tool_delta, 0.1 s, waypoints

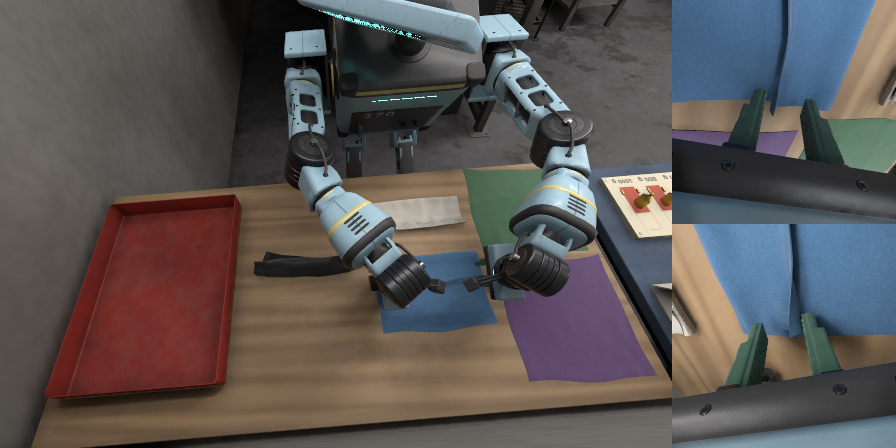R 86 718 264, -4 94 35, 9 35 -93, 34. L 317 717 280, -3 94 35, -5 -35 94, 34. Base. Camera 1597, -3 86 51, 100 4 0

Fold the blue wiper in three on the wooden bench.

R500504500486500502500 L500496500514500498500 B500500500
